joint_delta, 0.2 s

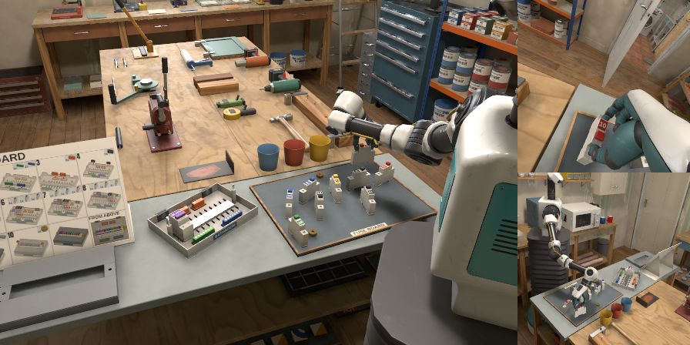R joints 16 52 57 12 -95 125, 282 -748 96, 12 -18 -98, -83 -55 0, 25, tips 15 19 124, 14 73 125, 7 44 68, -10 40 61, -21 40 55. Torso joints 454. Base. Camera 136 598 812, 32 -79 -53, -93 -37 -1

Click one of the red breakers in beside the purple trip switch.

R461554606562429510485t501519496i503481496m500500498r500500498l500500498 B500500500
